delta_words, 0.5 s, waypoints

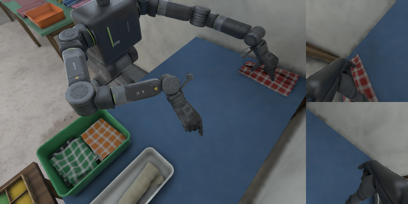R 85 648 363, 0 100 0, 67 0 -74, 69, tips 15 -10 124, 15 104 124, 6 44 74, -10 40 66, -22 39 59. L 510 690 669, 13 99 11, -67 1 75, 68, tips 15 10 124, 15 -102 125, 6 -44 74, -10 -40 66, -21 -39 60. Base. Camera 740, -9 79 61, 99 12 0

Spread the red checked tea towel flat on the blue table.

R right 0t500500500i500500500m500500500r500500500l500500500 L right 2 down 30 away 2 tipaway 1 cw 1 close 1t500500500i500498500m500500500r500500499l500500500 B500500500
